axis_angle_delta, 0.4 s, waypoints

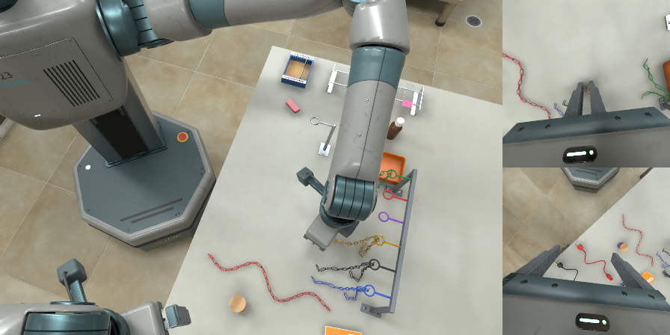R 640 63 177, 0 0 -100, 0 100 0, 128. L 566 447 18, 0 0 -100, -52 85 0, 15. Camera 678 240 797, -38 13 -92, 35 94 -1

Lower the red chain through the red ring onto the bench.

right position: 0.0 0.0 0.0; rotation: 0.70 -0.71 -0.05 0.1
left position: -0.3 -1.8 2.2; rotation: -0.14 0.14 -0.98 0.5
